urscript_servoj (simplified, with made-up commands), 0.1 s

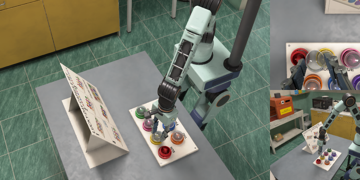R joints -52 27 -15 123 8 25 17, 373 259 919, 12 2 -99, 26 -97 1, 43. Torso joints 398. Base. Camera 786 894 2160, -27 -57 -78, -90 43 0
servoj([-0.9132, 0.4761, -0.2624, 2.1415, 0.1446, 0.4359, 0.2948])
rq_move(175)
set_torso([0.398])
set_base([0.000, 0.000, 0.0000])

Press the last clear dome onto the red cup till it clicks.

servoj([-0.9765, 0.5233, -0.2531, 2.0881, 0.1544, 0.4412, 0.3624])
rq_move(191)
